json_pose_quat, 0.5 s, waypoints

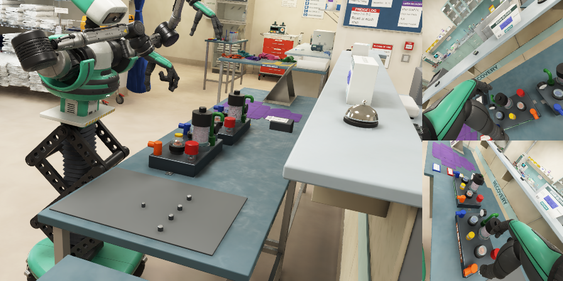R 365 -132 278, 1 1 -100, 79 61 1, 70, tips 15 4 124, 24 89 126, 6 90 125, -10 40 66, -22 39 59. L 426 252 447, 0 0 -100, -100 0 0, 96, tips 15 12 123, 21 -106 124, 4 -106 125, -13 -107 122, -28 -104 102. Base. Camera 818 -1459 575, -18 93 -33, 97 21 8
{"right": {"position": [0.365, -0.132, 0.278], "rotation": [0.002, 0.439, 0.898, 0.004], "gripper": 0.070, "thumb": [0.015, 0.004, 0.124], "index": [0.024, 0.089, 0.126], "middle": [0.006, 0.090, 0.125], "ring": [-0.010, 0.040, 0.066], "little": [-0.022, 0.039, 0.059]}, "left": {"position": [0.426, 0.252, 0.447], "rotation": [0.002, -0.708, 0.706, 0.001], "gripper": 0.096, "thumb": [0.015, 0.012, 0.123], "index": [0.021, -0.106, 0.124], "middle": [0.004, -0.106, 0.125], "ring": [-0.013, -0.107, 0.122], "little": [-0.028, -0.104, 0.102]}, "base": [0.000, 0.000, 0.000]}

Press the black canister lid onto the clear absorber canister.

{"right": {"position": [0.364, -0.132, 0.277], "rotation": [-0.001, 0.440, 0.898, 0.002], "thumb": [0.015, 0.005, 0.124], "index": [0.024, 0.090, 0.126], "little": [-0.021, 0.039, 0.059]}, "left": {"position": [0.427, 0.252, 0.447], "rotation": [-0.001, -0.707, 0.707, 0.000]}, "base": [0.000, -0.001, 0.000]}
